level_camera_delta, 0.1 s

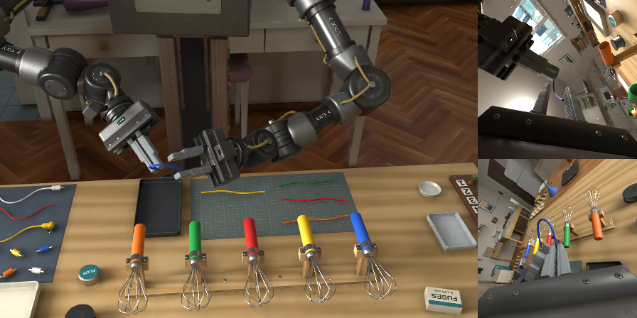R -159 634 781, 57 42 -70, -77 56 -30, 3. L -115 635 780, -75 -26 -61, 36 61 -71, 27. Camera 1572, 0 62 78, 100 0 0

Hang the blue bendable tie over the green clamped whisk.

R500500500500500500497 L500500500500500500503
